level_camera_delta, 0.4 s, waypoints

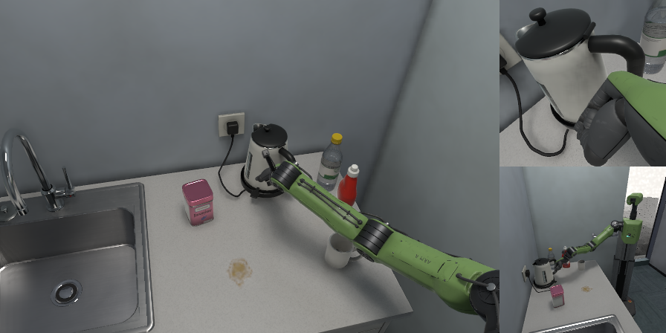R 60 987 921, -65 71 27, 63 30 72, 0, tips 21 44 80, 17 48 124, 6 44 75, -10 40 66. Camera 1122, 2 71 70, 100 -3 0

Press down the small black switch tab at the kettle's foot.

R495562507492502502500t500500501i500500500m500500500r501500501
